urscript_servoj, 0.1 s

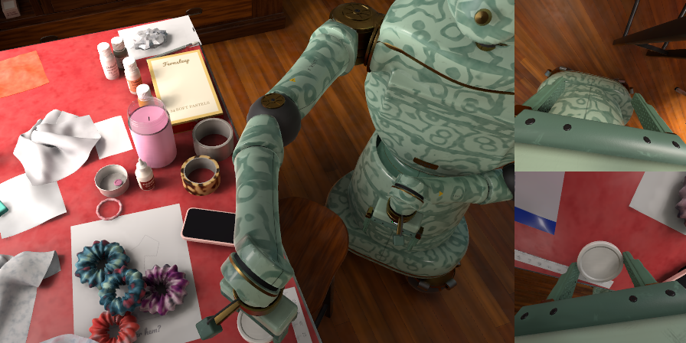R joints 118 11 -83 38 130 -123 83, 736 -171 814, -3 0 -100, -23 -97 0, 73. L joints 11 -1 -55 110 36 -130 98, 284 -14 483, 0 0 -100, 0 -100 0, 110. Torso joints 88. Camera 970 -63 1578, -53 -26 -81, -45 90 1
servoj([2.0508, 0.1966, -1.4516, 0.6630, 2.2701, -2.1481, 1.4454]) # right
rq_move(87) # right
servoj([0.1888, -0.0152, -0.9556, 1.9235, 0.6229, -2.2650, 1.7164]) # left
rq_move(0) # left
set_torso([0.088])

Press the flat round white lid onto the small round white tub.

servoj([2.0889, 0.2819, -1.4578, 0.7645, 2.3255, -2.2004, 1.5422]) # right
rq_move(120) # right
